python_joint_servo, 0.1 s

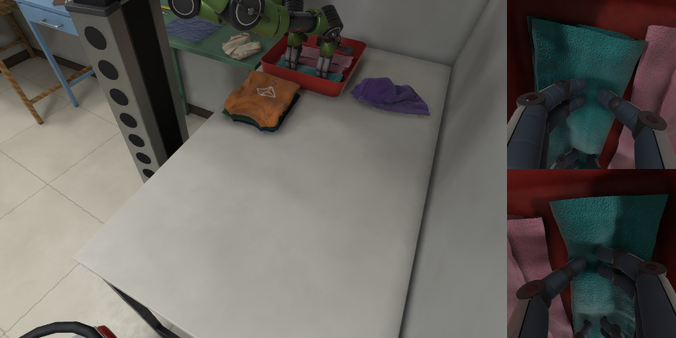R joints -51 38 38 31 -40 134, 459 319 37, 1 7 -100, -17 -98 -7, 12, tips 0 -15 146, 12 14 146, -12 14 146. L joints 12 -21 112 -38 -77 -108, 335 345 36, 0 0 -100, 18 98 0, 12, tips 0 15 146, 12 -14 147, -12 -14 147. Torso joints 709. Base. Camera 509 -736 659, -20 62 -76, 95 30 0
right.servo_j([-0.897, 0.655, 0.666, 0.547, -0.693, 2.331])
right.gripper.move(0.012)
right.move_thumb(0.000, -0.015, 0.146)
right.move_index(0.012, 0.014, 0.146)
right.move_middle(-0.012, 0.014, 0.146)
left.servo_j([0.215, -0.361, 1.962, -0.660, -1.343, -1.892])
left.gripper.move(0.012)
left.move_thumb(0.000, 0.015, 0.146)
left.move_index(0.012, -0.014, 0.147)
left.move_middle(-0.012, -0.014, 0.147)
torso.move(0.709)
base.move(0.000, 0.000, 0.000)

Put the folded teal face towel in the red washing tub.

right.servo_j([-0.896, 0.660, 0.651, 0.553, -0.685, 2.322])
right.gripper.move(0.013)
right.move_thumb(0.000, -0.015, 0.145)
right.move_index(0.012, 0.016, 0.147)
left.servo_j([0.217, -0.360, 1.959, -0.660, -1.339, -1.893])
left.move_index(0.012, -0.013, 0.146)
base.move(0.000, 0.000, 0.001)
